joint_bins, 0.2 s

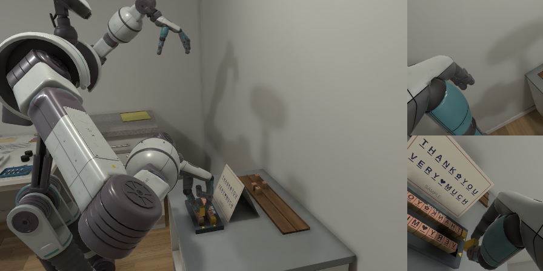R joints 56 57 -78 140 8 -100 77, 455 -213 89, 2 -28 -96, 99 -10 5, 2, tips 21 42 153, 24 74 155, 9 56 79. L joints 18 89 37 123 90 -92 32, 480 462 584, 0 0 -100, -100 0 0, 119, tips 21 14 152, 30 -130 154, 6 -130 154. Torso joints 531. Base. Camera 278 -1092 619, 20 93 -30, 97 -22 -3

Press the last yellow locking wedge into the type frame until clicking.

126 127 127 127 125 128 130 0 129 128 128 128 128 128 128 128 128 128 128 128 128 128 128 128 255 128 128 128 128 128 128 128 128 128 128 128 128 128
